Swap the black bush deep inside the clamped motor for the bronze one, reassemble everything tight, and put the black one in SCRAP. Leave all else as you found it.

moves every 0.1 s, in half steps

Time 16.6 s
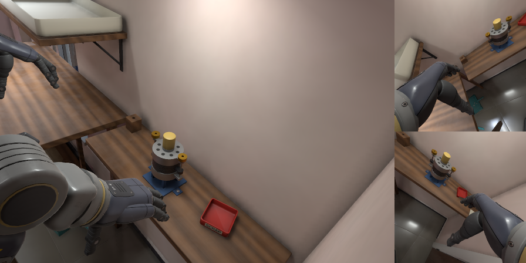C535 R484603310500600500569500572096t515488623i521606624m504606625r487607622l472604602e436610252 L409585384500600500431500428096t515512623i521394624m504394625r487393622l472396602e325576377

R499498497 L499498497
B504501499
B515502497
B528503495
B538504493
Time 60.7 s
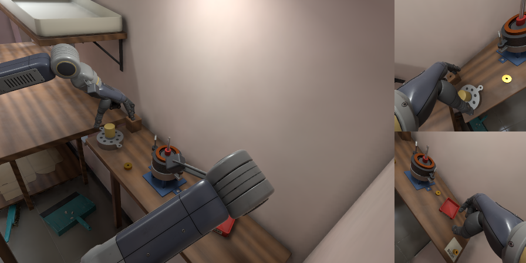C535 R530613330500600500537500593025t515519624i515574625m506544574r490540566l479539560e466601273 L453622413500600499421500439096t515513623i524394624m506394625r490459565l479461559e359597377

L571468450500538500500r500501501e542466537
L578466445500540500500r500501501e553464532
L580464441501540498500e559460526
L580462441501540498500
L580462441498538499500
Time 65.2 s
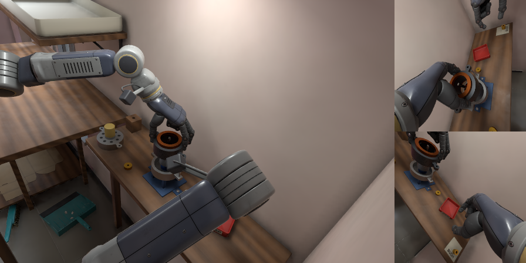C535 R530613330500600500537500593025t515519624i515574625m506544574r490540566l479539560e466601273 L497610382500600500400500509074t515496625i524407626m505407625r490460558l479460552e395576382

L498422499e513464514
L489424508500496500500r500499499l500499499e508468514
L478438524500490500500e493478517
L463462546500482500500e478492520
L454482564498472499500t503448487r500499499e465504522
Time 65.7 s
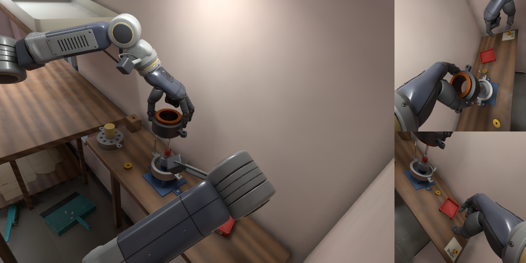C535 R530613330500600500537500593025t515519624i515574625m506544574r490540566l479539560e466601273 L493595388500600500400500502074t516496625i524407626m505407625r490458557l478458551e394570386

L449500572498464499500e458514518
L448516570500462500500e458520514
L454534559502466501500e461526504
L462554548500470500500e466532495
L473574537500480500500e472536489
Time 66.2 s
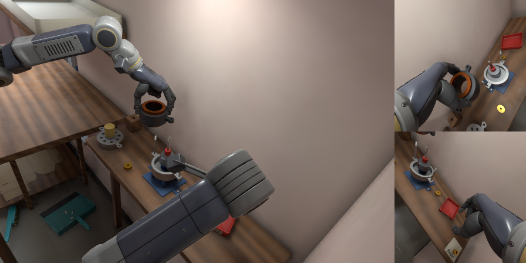C535 R530612331500600500537500593025t515519624i515574625m506544574r490540566l479539560e466601273 L482601404501600500404501473074t515496625i524407626m505407625r490458556l478458551e382577389

L478592527e476538485
L483598518e481536480
L489600512e487532477
L493592505e495526479
L496578500e501520482
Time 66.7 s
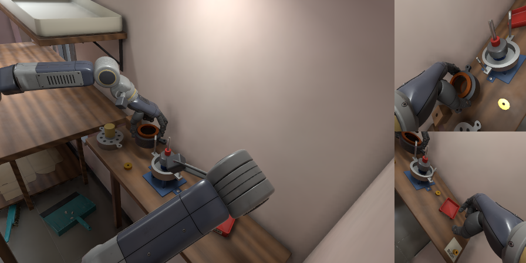C535 R530613331500600500537500593025t515519624i515574625m506544574r490540566l479539560e466601273 L478628411500600500406500467074t515496625i524407626m505407625r490458556l478458551e377587383

L496556498e503512486
L496538498e505506491
L498520499
Lt502448487r500499500
hold
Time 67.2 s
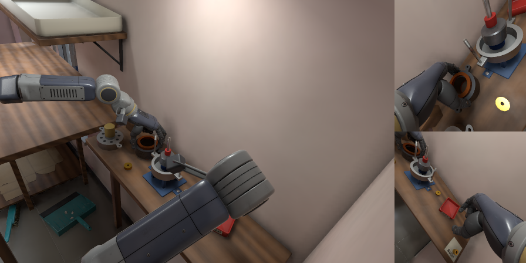C535 R530613330500600500537500593025t515519624i515574625m506544574r490540566l479539560e466601273 L478641411500600500406500467074t515496625i524407626m505407625r490458556l478458551e378589381

hold
hold
L496500498t501473498i499515500m501514499
Lt501500500i500500501m500501500
Lt500501500i500498500m500499500
Lt500502500i500498500m500498500
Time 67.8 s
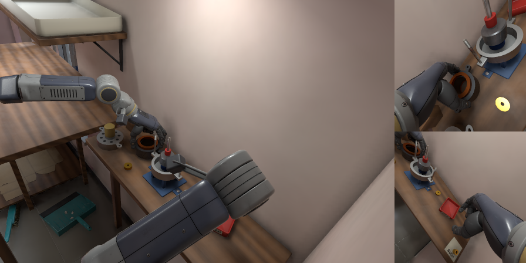C535 R530613330500600500537500593025t515519624i515574625m506544574r490540566l479539560e466601273 L478641411500600500406500467078t514498624i524405626m505405625r490457556l478458551e378589381

Lt500503500i500497500m500497500
Lt501510499i500492499m500493500r500501502l500501501
Lt501514498i499492499m501489500r500500504l501503503
L497494496t501511498i499493499m501492500r500501504l500502505
L497474496t500504499r500503504l500501503
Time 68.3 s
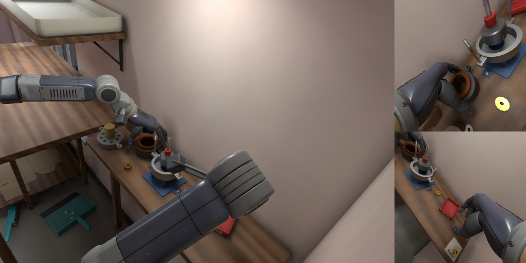C535 R530613330500600500537500593025t515519624i515574625m506544574r490540566l479539560e466601273 L478641411500600500406500467096t515512623i524395625m506394625r490458560l479461554e378589381

L499450497500498500500r500502504l500500502
L506436489500496500500r500502503l501500502
L514434474500494500500r500500502
L527436455500484500500r500500502l500500502
L535436444500472500500l500500502
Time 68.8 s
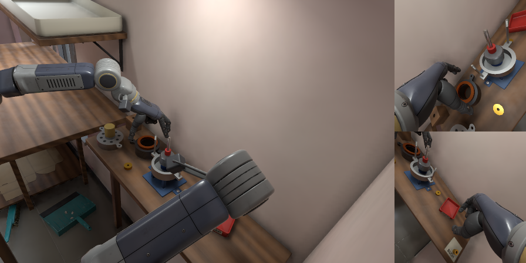C535 R530613330500600500537500593025t515519624i515574625m506544574r490540566l479539560e466601273 L481626406501600500408500461096t515512623i523396625m506394625r490460564l479461557e380586382

L542434436500468500500r500500502e553472495
L545430431500470500500l500500502e563464494
L545430431500470500500
L541434434500470500500
L534444443500476500500
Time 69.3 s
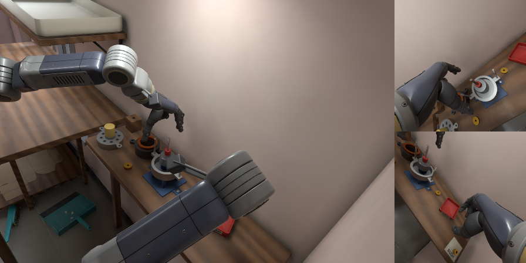C535 R530613330500600500537500593025t515519624i515574625m506544574r490540566l479539560e466601273 L493608388501600500423501436096t515512623i523396625m506394625r490460566l478461560e397578379

L526456457500482500500
L513474477500490500500
L502492492
hold
hold
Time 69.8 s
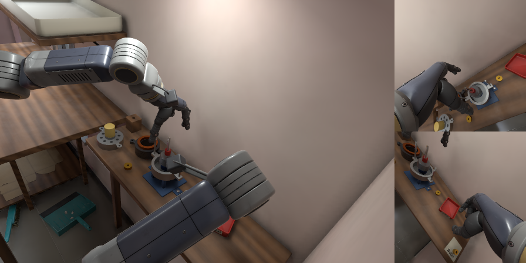C535 R530613330500600500537500593025t515519624i515574625m506544574r490540566l479539560e467601273 L497602382500600500429501430096t515512623i523396625m506394625r490460566l478461560e403574376

hold
hold
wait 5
L497534501t500489502i500506501m500506500
L496572500t500482502i500512501m500512500
L496586498m500512500e485528490
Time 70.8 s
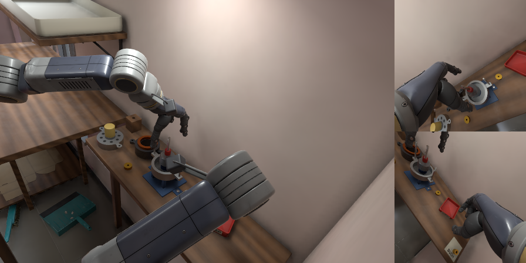C535 R530613330500600500537500593025t515519624i515574625m506544574r490540566l479539560e466601273 L497610382500600500429500430086t515503624i523403627m506400625r490460566l478461560e402577375

L497576501500500500500t500489500m500512500
L496560500t500496500i501506499m500512500
L496542498t500494500i500509499m500510500
L498520499m500505500
Li500504500m500502500
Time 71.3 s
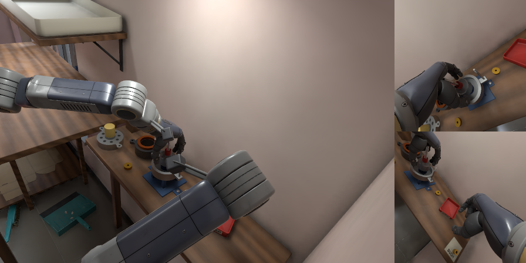C535 R530613330500600500537500593025t515519624i515574625m506544574r490540566l479539560e466601273 L497624382500600500429500430058t515490625i523416625m506417625r490460566l478461560e399582373

Lt501492499i500504500m500506499r500499499l501500499
Lt500500499i500501500m500501500r500499500l501500500
Lt500499500i500504500m500503500
Lt500497500i500505500m500504500
Lm500505500
